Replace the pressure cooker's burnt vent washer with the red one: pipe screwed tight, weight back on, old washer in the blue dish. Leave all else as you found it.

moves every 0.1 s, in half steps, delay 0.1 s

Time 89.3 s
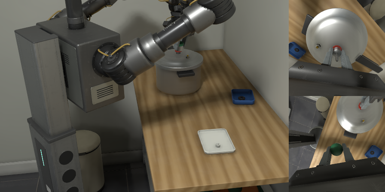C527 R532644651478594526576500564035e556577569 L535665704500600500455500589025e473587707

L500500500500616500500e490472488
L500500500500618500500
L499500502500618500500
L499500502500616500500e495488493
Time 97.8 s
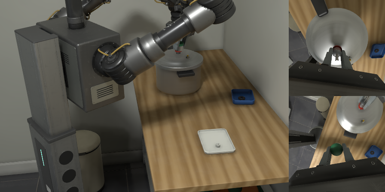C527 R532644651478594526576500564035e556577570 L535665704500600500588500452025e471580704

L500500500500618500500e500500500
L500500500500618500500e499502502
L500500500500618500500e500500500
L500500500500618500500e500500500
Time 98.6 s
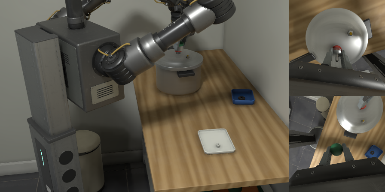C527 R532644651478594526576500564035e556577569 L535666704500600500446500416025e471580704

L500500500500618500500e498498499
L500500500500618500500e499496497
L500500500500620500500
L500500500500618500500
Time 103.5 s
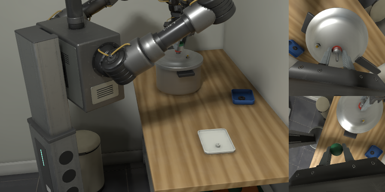C527 R532644651478594526576500564035e556577569 L535666704500600500445500583034e473588708

hold
hold
L500498500498508499500
L500498500498546499500
L500498500498588499500
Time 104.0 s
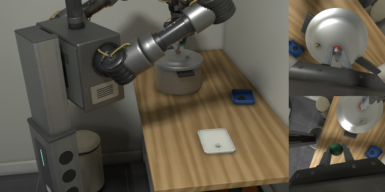C527 R532644651478594526576500564035e556577569 L535666704500600500446500584025e473588708

L500498500500612500500e493474487
L500500500500616500500
L500500500500618500500
L500500500500618500500
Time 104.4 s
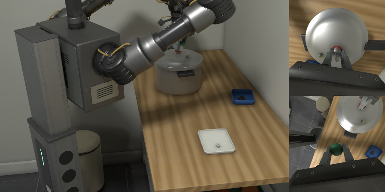C527 R532644651478594526576500564035e556577569 L535666704500600500512500599025e472584706

L500500500500620500500e497488492
L500500500500618500500
L500500500500618500500e500500500
L500500500500618500500e500502500
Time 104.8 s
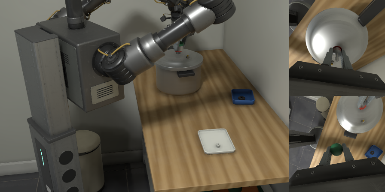C527 R532644651478594526576500564035e556577570 L535666704500600500581500559025e471581704

L500500500500618500500e502502501
L500500500500618500500e500502500
L500500500500618500500e502502501
L500500500500618500500e499498497
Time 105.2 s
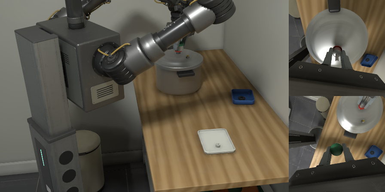C527 R532644651478594526576500564035e556577569 L535666704500600500598500481025e471581704

L500500500500620500500e501498498
L502500501500618500500e500502500
L502500501500618500500e500500500
L502500501500616500500e500502500
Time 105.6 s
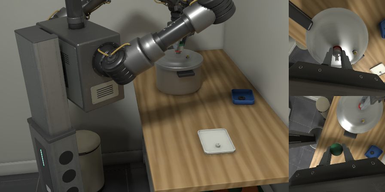C527 R532644651478594526576500564035e556577570 L535666704500600500552500415025e471581704

L502500501500618500500e497500501
L502500501501618498500e499500502
L502500501500618500500e497498501
L500500500500618500500e499500502
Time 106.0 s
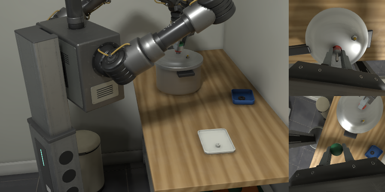C527 R532644651478594526576500564035e556577569 L535666704500600500473500404025e471581704

L500500500500620500500e499500502
L500500500500620500500e497500501
L500500500500618500500e497500501
L501500498500616500500
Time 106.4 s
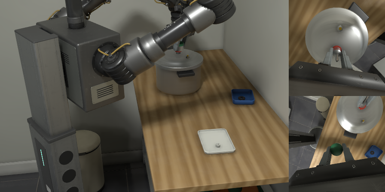C527 R532644651478594526576500564035e556577569 L535666704500600500411500455025e471581704

L501500498500618500500
L501500498500612500500
L500500500500574500500
hold
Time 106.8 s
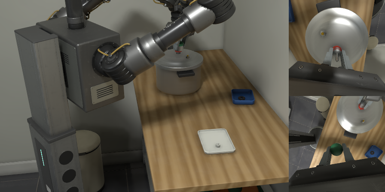C527 R532644651478594526576500565035e556577570 L535666704500600500405500532025e471578701

hold
hold
L500500500500500500510
L500500500500500500509
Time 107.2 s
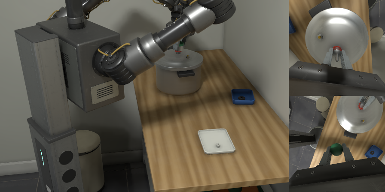C527 R532644651478594526576500564035e556577569 L535666704500600500410500545025e470577701

hold
hold
L500498500500476500500
L498498499500434500500
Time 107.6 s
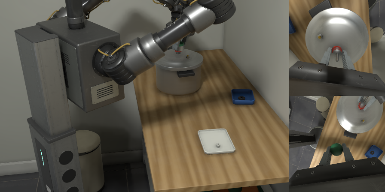C527 R532644651478594526576500564035e556577569 L535666704500600500410500543034e470577701

L498500499500402500500
L500502500500390500500
L500500500500388500500
L500500500500388500500
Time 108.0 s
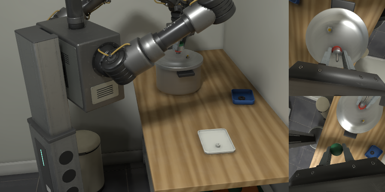C527 R532644651478594526576500564035e556577569 L535666704500600500402500479034e471580703

L500498500500388500500
L498500499500388500500
L498500499500386500500
L500500500500388500500e502508505
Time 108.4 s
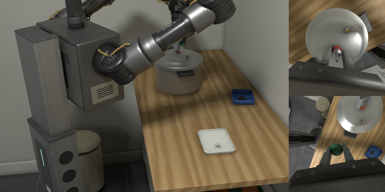C527 R532644651478594526576500564035e556577569 L535666704500600500446500416034e472585706

L499500502500388500500e500498500
L498498499500388500500e498496499
L498500499500388500500e500500500
L500498500500386500500e501498498
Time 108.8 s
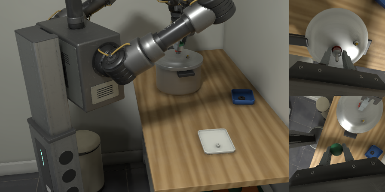C527 R532644651478594526576500564035e556577570 L535666704500600500521500402034e473586707

L499500502500388500500e503500499
L500500500500388500500e500502500
L500500500500412500500
L500500500500452500500
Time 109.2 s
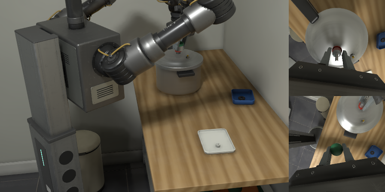C527 R532644651478594526576500564035e556577569 L535666704500600500583500445034e473586707

hold
hold
L498498499500500500466
hold
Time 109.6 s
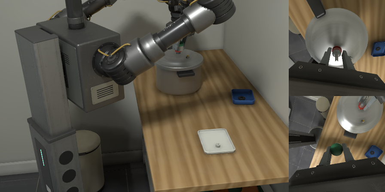C527 R532644651478594526576500564035e556577569 L535666704500600500590500456034e473587708

hold
hold
L500500500500526500500e498488495
L500500500500570500500
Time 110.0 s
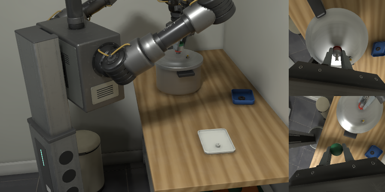C527 R532644651478594526576500564035e556577569 L535666704500600500589500455025e473587708

L500500500500602500500
L500500500500616500500
L500500500500618500500
L500500500500618500500e495484488
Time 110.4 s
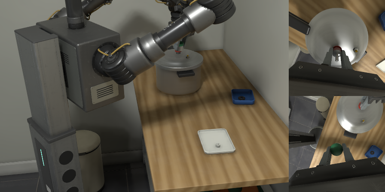C527 R532644651478594526576500564035e556577570 L535666704500600500539500408025e472583705

L500500500500618500500e497494496
L500500500500620500500e498498499
L500500500500618500500e499500502
L500500500500616500500e497500501
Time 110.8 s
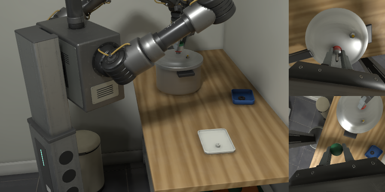C527 R532644651478594526576500564035e556577569 L535666704500600500458500409025e471581704

L500500500500606500500e497500501
L500500500500582500500e499502502
L500500500500564500500
L500500500500556500500e498498499
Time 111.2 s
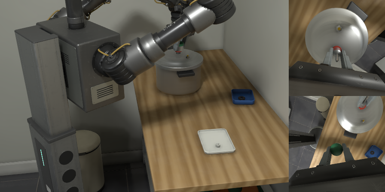C527 R532644651478594526576500564035e556577569 L535666704500600500411500454025e471581704

L500500500500558500500e498502504
L500500500500558500500
L500500500500560500500
L500500500500558500500
